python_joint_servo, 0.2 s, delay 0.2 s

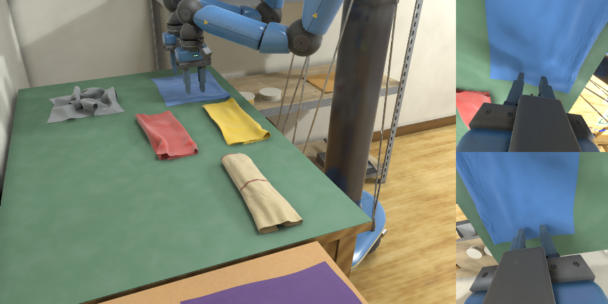R joints 5 -1 110 0 -110 -92, 423 -243 836, -1 1 -100, 100 -4 -1, 32. L joints -38 15 91 0 -106 -54, 430 -57 837, -1 0 -100, -100 3 1, 33. Torso joints 687. Base. Camera 763 1102 1312, -30 -81 -50, -93 36 -2
right.servo_j([0.081, -0.009, 1.925, 0.005, -1.925, -1.614])
right.gripper.move(0.032)
left.servo_j([-0.660, 0.256, 1.592, 0.007, -1.849, -0.944])
left.gripper.move(0.033)
torso.move(0.687)
base.move(0.000, 0.000, 0.000)

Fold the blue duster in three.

right.servo_j([0.082, -0.014, 1.922, 0.005, -1.915, -1.615])
left.servo_j([-0.663, 0.255, 1.585, 0.005, -1.842, -0.940])
